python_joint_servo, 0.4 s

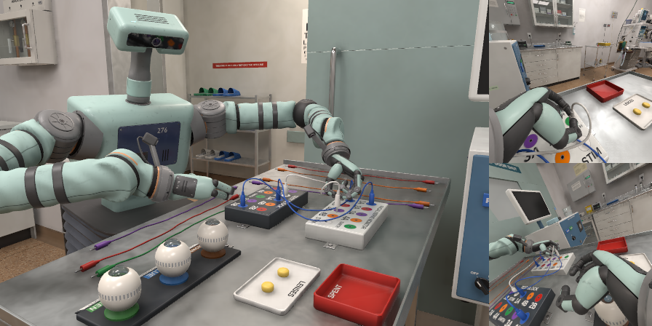R joints 62 69 -45 118 -85 30 -131, 497 -53 980, -29 88 -37, 95 30 -4, 12, tips 15 22 91, 15 57 92, 5 37 62. L joints 85 73 -69 101 85 -37 89, 634 152 946, 8 -69 -72, -99 -11 0, 1, tips 15 -30 91, 15 -49 92, 6 -38 53. Torso joints 158. Base. Camera 1062 -518 1194, -71 67 -21, 69 73 0
right.servo_j([1.090, 1.199, -0.793, 2.053, -1.481, 0.515, -2.292])
right.gripper.move(0.012)
right.move_thumb(0.015, 0.022, 0.091)
right.move_index(0.015, 0.057, 0.092)
right.move_middle(0.005, 0.037, 0.062)
left.servo_j([1.481, 1.275, -1.201, 1.768, 1.481, -0.654, 1.547])
left.gripper.move(0.001)
left.move_thumb(0.015, -0.030, 0.091)
left.move_index(0.015, -0.049, 0.092)
left.move_middle(0.006, -0.038, 0.053)
torso.move(0.158)
base.move(0.000, 0.000, 0.000)

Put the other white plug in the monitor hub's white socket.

right.servo_j([1.386, 1.061, -0.953, 1.941, -1.639, 0.742, -2.354])
right.move_thumb(0.015, 0.023, 0.091)
right.move_middle(0.005, 0.037, 0.061)
left.servo_j([1.481, 1.276, -1.200, 1.769, 1.481, -0.653, 1.547])
left.gripper.move(0.000)
left.move_thumb(0.018, -0.049, 0.079)
left.move_index(0.019, -0.031, 0.080)
